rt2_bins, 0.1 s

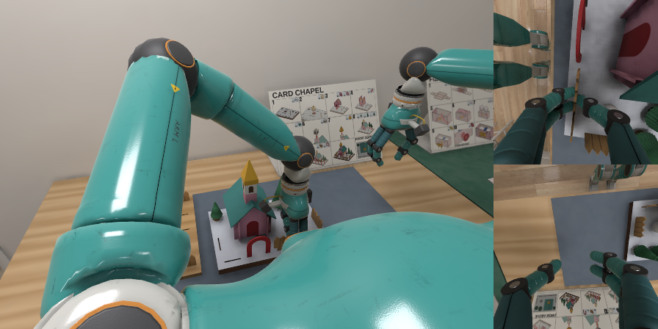R 426 -336 1022, 0 0 -100, 3 100 0, 42, tips 0 -30 145, 12 29 147, -12 29 147. L 345 -43 889, -8 1 -100, 100 4 -8, 0, tips 0 7 145, 12 -7 147, -12 -8 146. Base. Camera -69 156 1429, 80 -18 -58, -24 -97 -3

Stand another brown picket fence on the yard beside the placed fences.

0 128 128 128 128 128 128 170 128 128 128 128 128 128 128 128 128 128 128 124 128 128 128 255 128 128 128 128 128 128 128 128 128 128 128 128
